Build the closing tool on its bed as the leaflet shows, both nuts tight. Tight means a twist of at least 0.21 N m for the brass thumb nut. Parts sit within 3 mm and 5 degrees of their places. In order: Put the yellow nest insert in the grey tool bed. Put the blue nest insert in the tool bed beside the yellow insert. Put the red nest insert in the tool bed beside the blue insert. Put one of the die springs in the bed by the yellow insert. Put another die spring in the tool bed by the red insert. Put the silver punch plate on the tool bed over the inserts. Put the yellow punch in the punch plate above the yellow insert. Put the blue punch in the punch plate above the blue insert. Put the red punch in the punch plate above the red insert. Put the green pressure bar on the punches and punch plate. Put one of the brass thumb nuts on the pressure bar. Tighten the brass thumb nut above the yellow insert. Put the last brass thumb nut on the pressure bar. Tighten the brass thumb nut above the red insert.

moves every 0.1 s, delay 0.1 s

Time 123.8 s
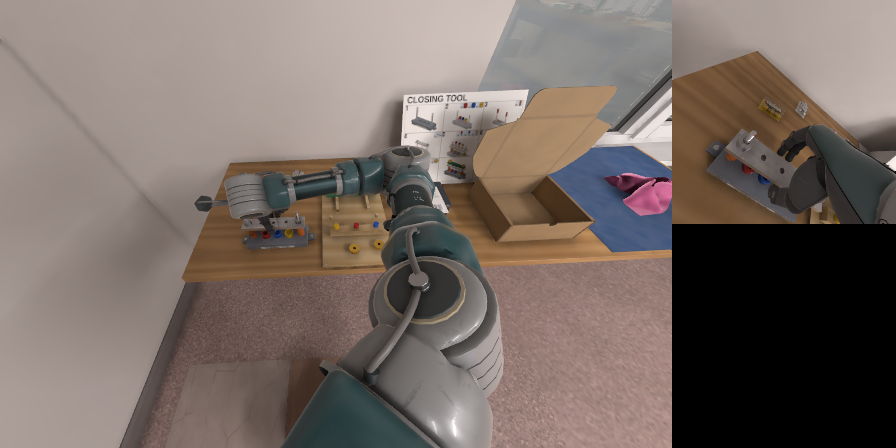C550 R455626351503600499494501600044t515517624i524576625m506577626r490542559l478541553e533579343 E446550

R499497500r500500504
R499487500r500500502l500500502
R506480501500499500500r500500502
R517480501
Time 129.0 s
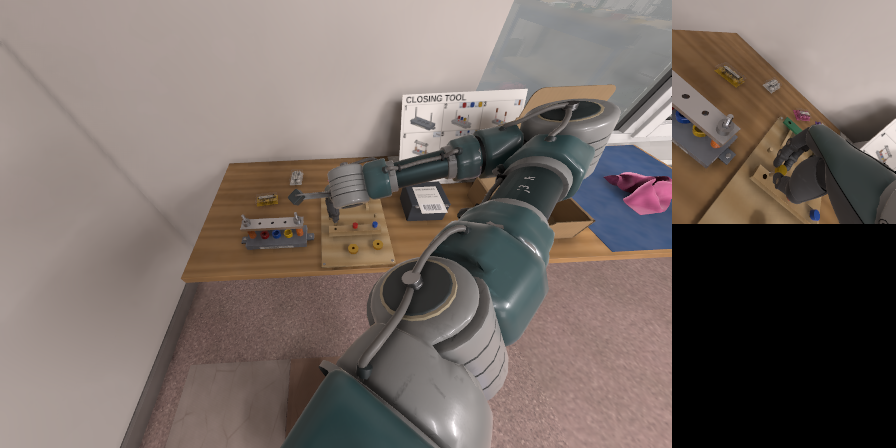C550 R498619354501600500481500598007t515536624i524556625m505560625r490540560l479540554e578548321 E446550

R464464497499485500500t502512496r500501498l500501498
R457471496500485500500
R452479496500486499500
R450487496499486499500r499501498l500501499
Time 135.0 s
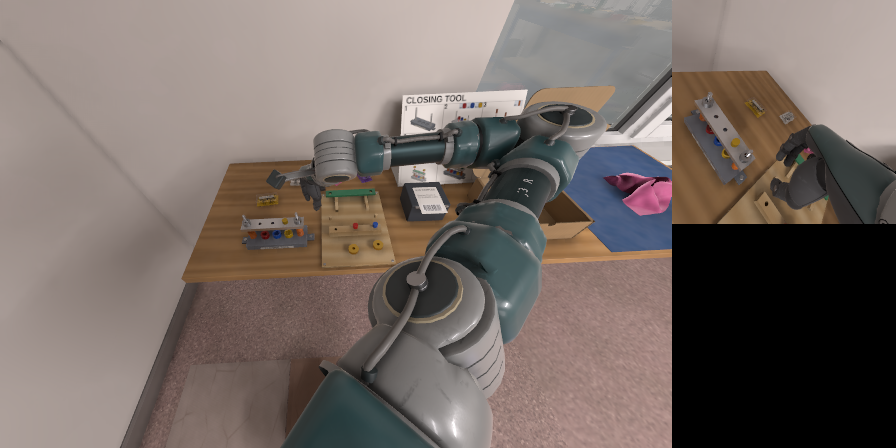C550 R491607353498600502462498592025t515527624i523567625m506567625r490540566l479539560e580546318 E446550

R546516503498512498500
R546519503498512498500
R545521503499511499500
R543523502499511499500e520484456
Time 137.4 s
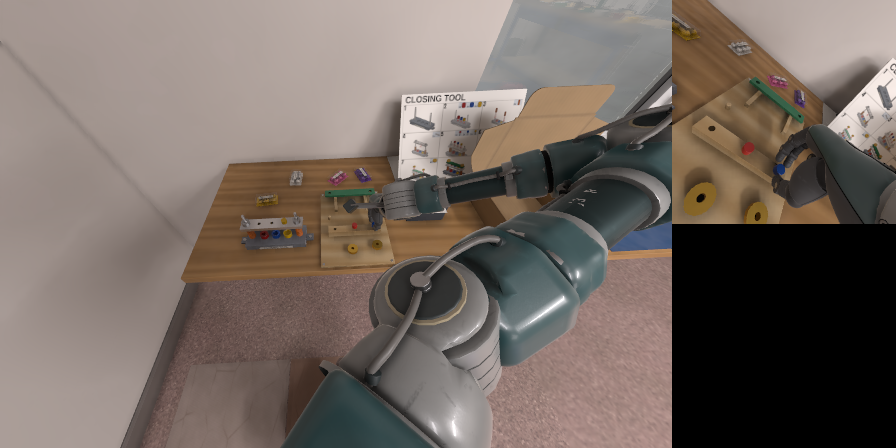C550 R528635356501600500494500600021t515529624i524566626m506565625r490540566l479539559e590542302 E446550

hold
hold
hold
hold
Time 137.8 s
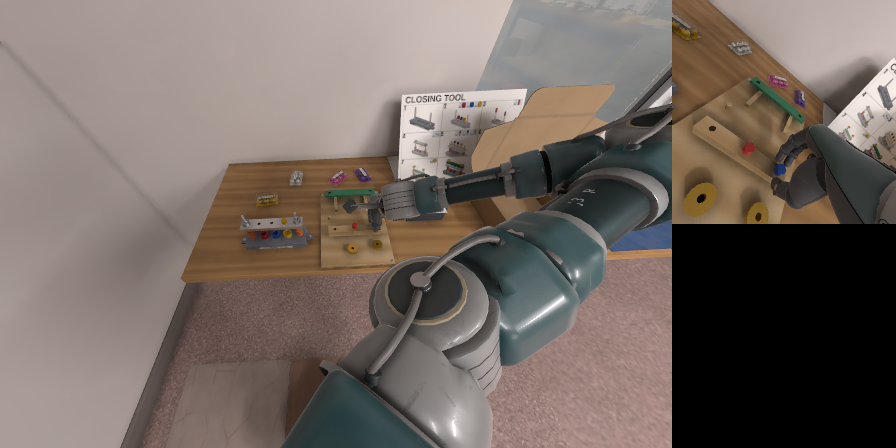C550 R528634356501600500494500600022t515528624i523566626m506566625r490540566l479539560e590542302 E446550

Rt500504500i500494499m500496500
hold
Ri500494499m500495500
Rt500503500i500496500m500495500
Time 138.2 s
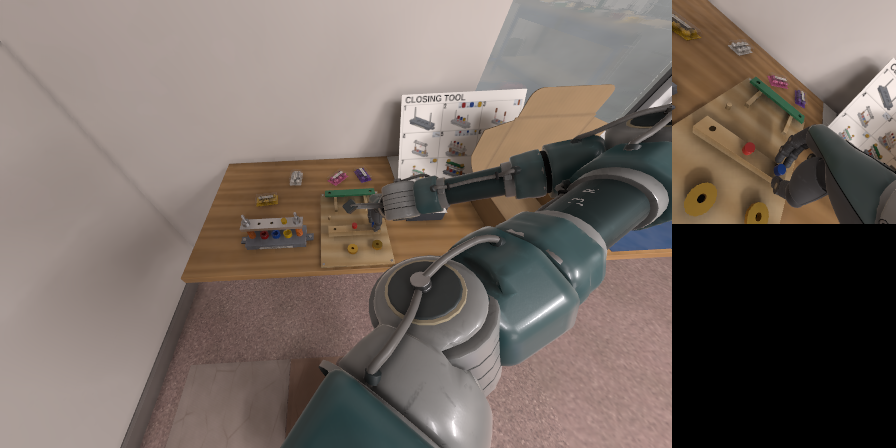C550 R528634356501600500494500600015t515532624i524561625m506563625r490540566l479539560e590542302 E446550

Ri500497500m500495500
Rt500503500i500496500m500495500
Rt500499500i500501500m500499500
Rt500506498i499498499m500498498r500500499l500500499
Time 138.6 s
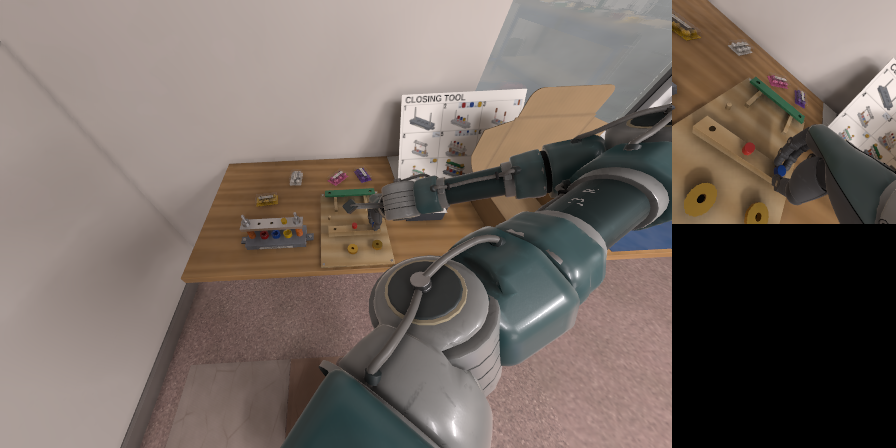C550 R528634356501600500494500600010t515533624i524557625m506558626r490540566l479539560e590541302 E446550

Rt501511496i499496498m500496497r500500497l500500497
Rt501512496m500495497
R497495499t501510497i499495498r500500497l501501497
R497483499m499494498r500500497l501501498
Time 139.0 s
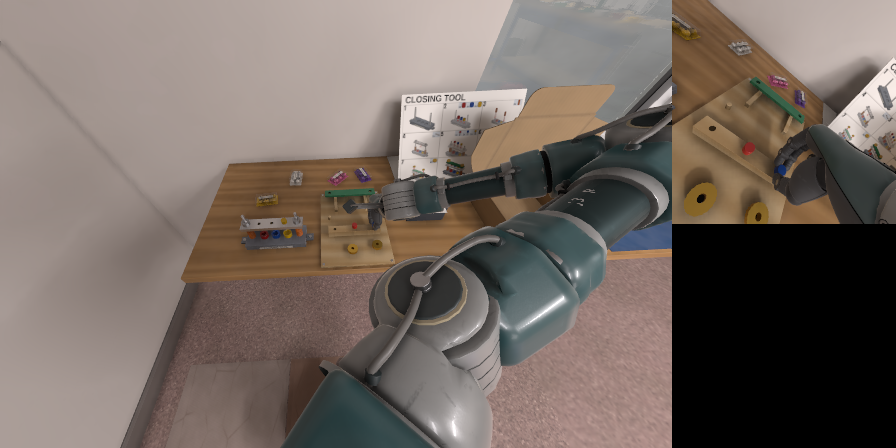C550 R528634355501600499494501600008t516535623i524558625m507559625r490540563l479539557e590541301 E446550

R495469499500499500500l501501498
R491457499500496500500r500500497l500500498
R483452499499493500500e502473473
R472454499499492499500m500495498r500501497l500500498e500480483
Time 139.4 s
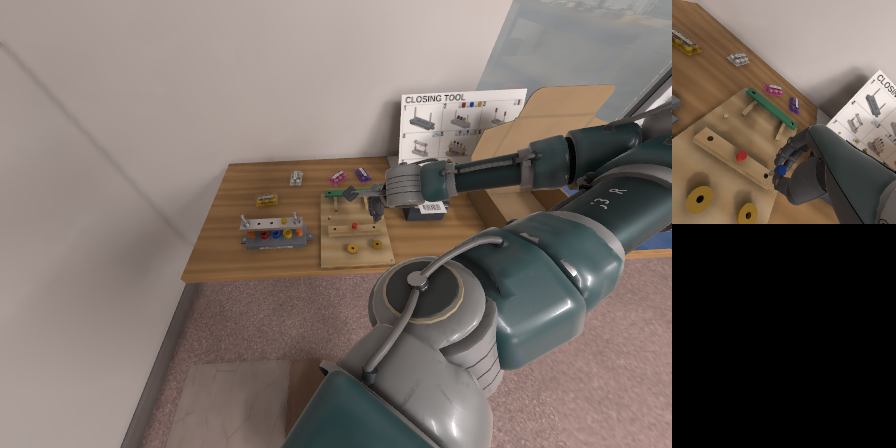C550 R527619355501600500490500600008t516535623i523557624m506558625r490540560l479540554e591533295 E446550

R460462498500492499500t500511497l500501498
R450472497500492500500m500494497r500501498l500501498
R444481497499492500500i499495499
R441488496499492499500r499501499l500501499
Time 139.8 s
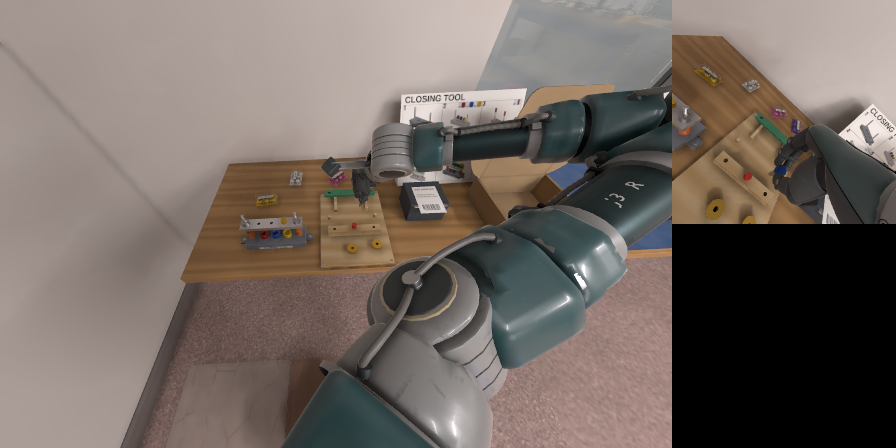C550 R511603354501600500479500598008t515535624i523557625m506558625r490541557l478541552e585534305 E446550

R440494496499492499500
R440500496500492500500
R440505496500492500500r500501499
R440508496500492499500
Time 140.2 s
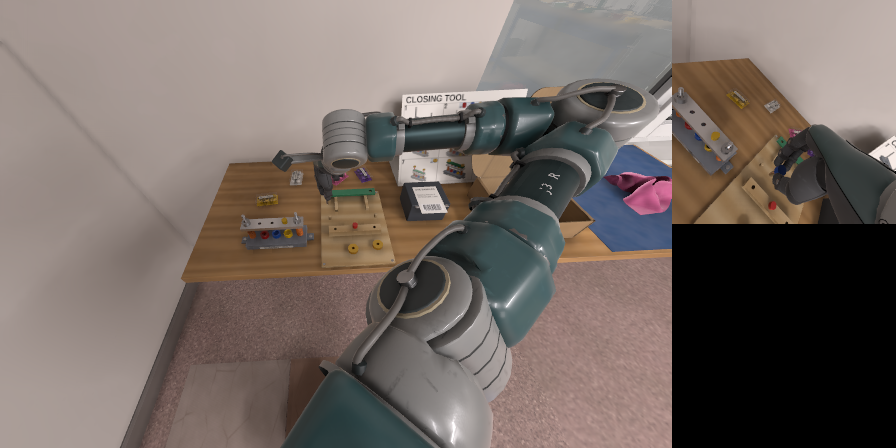C550 R489601353501600500469500595008t515535624i523557625m506558625r490542557l478542551e571551327 E446550

R440511496500491499500
R441514496500491500500
R446516496500493500500
R456518496500494500500e485511505
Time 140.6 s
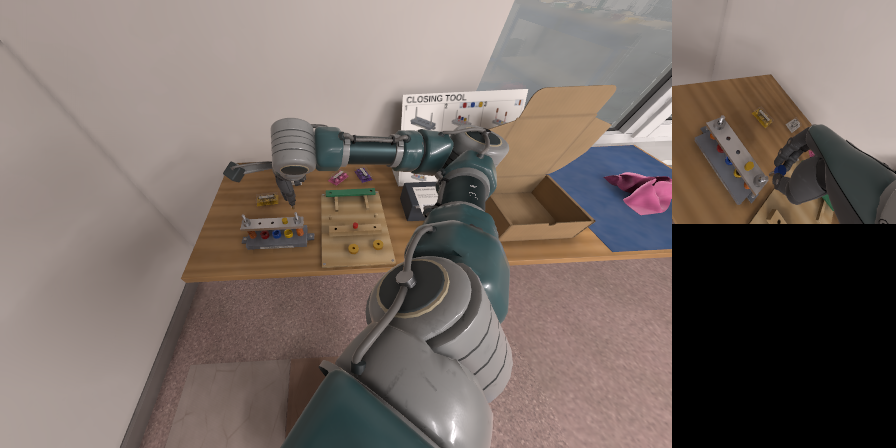C550 R466605351502600500458501591008t515535624i523557625m506558625r490543556l478542551e549573339 E446550

R469517497500495500500
R483514499
R493511499
hold
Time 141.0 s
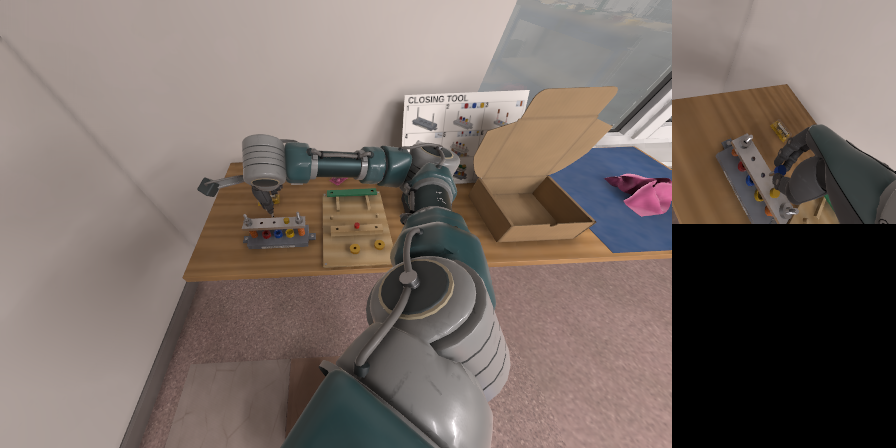C550 R456611350502600500453501588008t515535624i523557625m506558625r490543556l478542551e544577341 E446550

hold
hold
hold
R497502500
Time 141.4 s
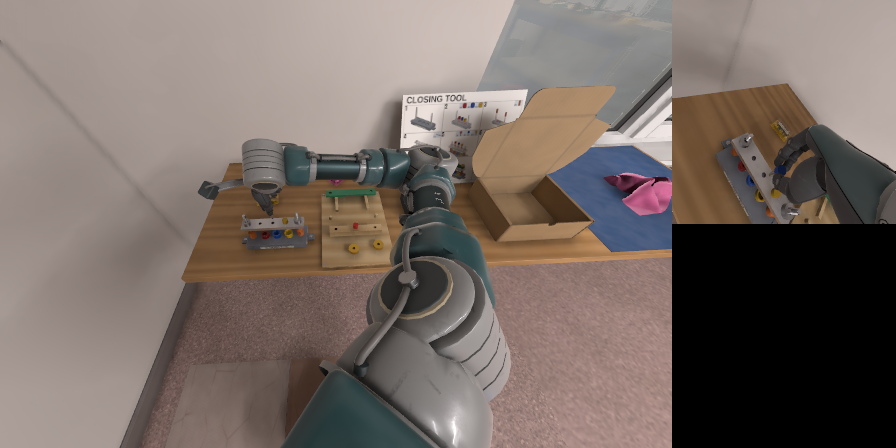C550 R456611350502600500453501588008t515535624i523557625m506558625r490543556l478542551e543578341 E446550

hold
hold
hold
R497508500499499500500
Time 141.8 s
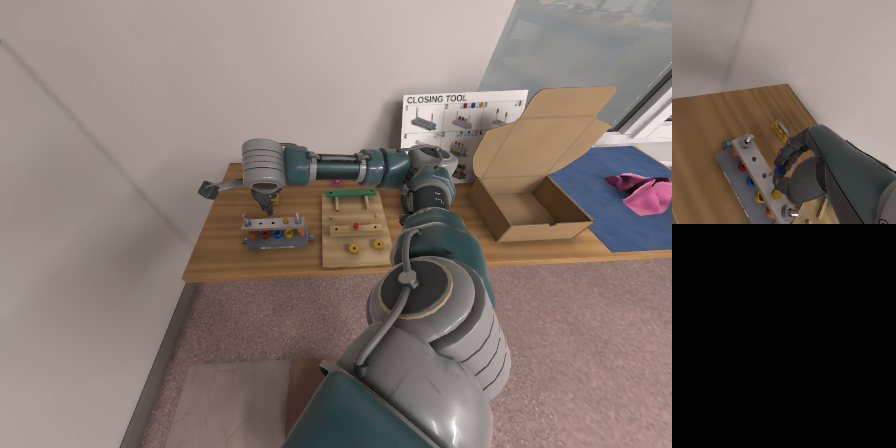C550 R456611350502600500453501588008t515535624i523557625m506558625r490543556l478542551e543578341 E446550

R496514500498499499500
R496516501
R496513500
R497510500
